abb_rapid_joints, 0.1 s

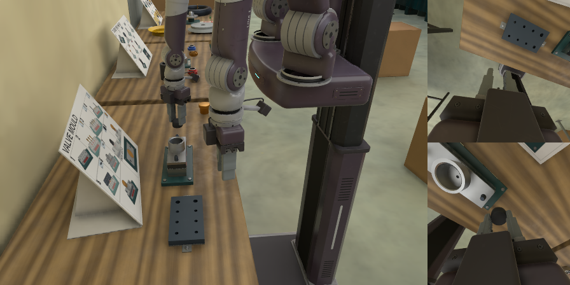R joints -13 38 39 94 -2 8 -35, 390 -111 118, 1 0 -100, 78 -63 1, 33. L joints 38 19 28 124 2 8 -30, 269 353 221, 0 -1 -100, 17 -99 1, 26. Torso joints 854. Base. Camera 337 967 658, -6 -86 -51, -100 8 -2
T_ROB_R: MoveAbsJ [-13.4,37.9,39.1,94.0,-2.2,8.4,-35.4], vmax, fine, tool0;
T_ROB_R: g_MoveTo 33.4;
T_ROB_L: MoveAbsJ [38.4,19.4,28.2,124.4,1.8,8.0,-30.4], vmax, fine, tool0;
T_ROB_L: g_MoveTo 25.8;
Set_torso [853.5];
Set_base [0.0,0.0,0.0];

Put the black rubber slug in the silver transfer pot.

T_ROB_R: MoveAbsJ [-21.6,37.4,36.3,92.8,0.0,13.4,-19.4], vmax, fine, tool0;
T_ROB_R: g_MoveTo 28.9;
T_ROB_L: MoveAbsJ [38.4,19.4,28.2,124.4,2.0,8.1,-30.6], vmax, fine, tool0;
Set_base [-0.1,0.0,0.0];
